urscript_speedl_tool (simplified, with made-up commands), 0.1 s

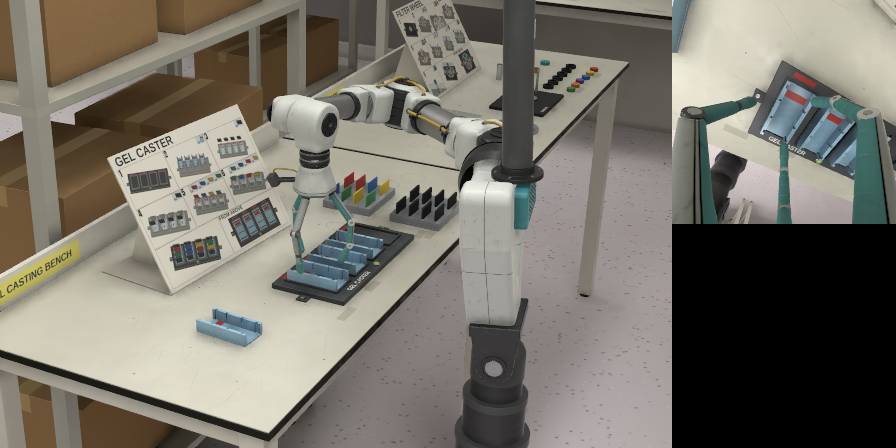R -31 985 2032, 0 100 -1, 48 1 88, 94, tips 0 -54 199, 46 27 199, -46 27 199. Base. Camera 1953, 1 41 91, 100 -1 0

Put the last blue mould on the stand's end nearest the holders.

speedl(in_tool([0.052, -0.209, 0.003, -0.05, 0.03, 0.08]), a=5)
rq_move(117)
set_thumb([0.000, 0.000, 0.000])
set_index([0.000, 0.000, 0.000])
set_middle([0.000, 0.000, 0.000])
set_base([0.000, 0.000, 0.00])
